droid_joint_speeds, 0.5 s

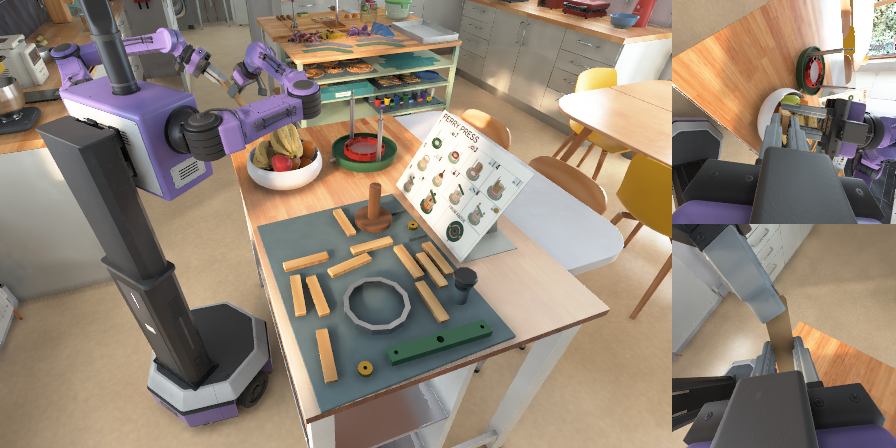R joints 95 28 94 94 -47 -65 -12, 501 83 1157, 0 71 -70, 100 0 0, 26. L joints 115 70 78 122 -53 -55 72, 495 131 1194, 38 -66 -65, 0 -70 71, 11. Torso joints 827. Base. Camera -505 -974 1674, 66 41 -64, 52 -86 -1

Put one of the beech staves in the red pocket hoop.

[0.00, 0.00, 0.00, 0.00, 0.01, -0.01, 0.00, 0.60, 0.00, 0.00, 0.00, 0.00, 0.00, 0.00, 0.00, 1.00, 0.000, 0.000, 0.000, 0.000]
